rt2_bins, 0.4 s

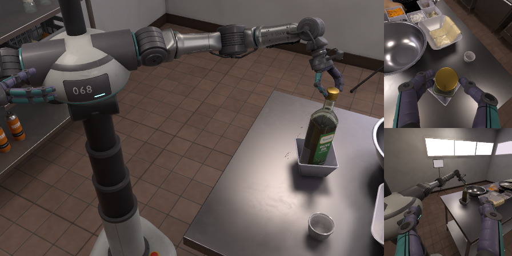R 318 -69 497, -36 93 -11, 93 37 5, 83, tips 0 -50 96, 8 49 97, -8 49 97. L 271 614 295, 66 13 -74, 20 -98 0, 34, tips 0 21 95, 8 -24 97, -8 -24 97. Camera 919 36 863, -72 21 -66, 29 96 -1

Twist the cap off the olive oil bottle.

0 128 128 128 128 128 128 0 128 128 128 128 128 128 128 128 128 128 128 128 128 128 128 201 128 126 128 128 131 128 128 130 128
